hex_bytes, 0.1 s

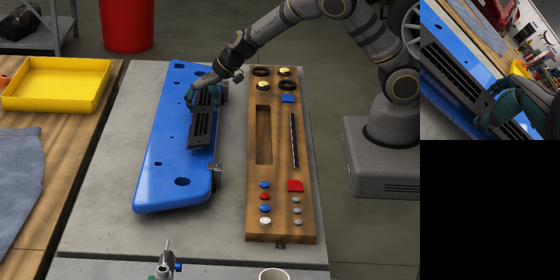R -5 901 1721, 1 100 0, -100 1 7, 52, tips 12 5 105, 18 69 106, 3 70 106. Base. Camera 969, 1 50 86, 100 -2 0

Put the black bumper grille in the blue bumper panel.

8008008008008008008A1800800800800800800800800800800800800
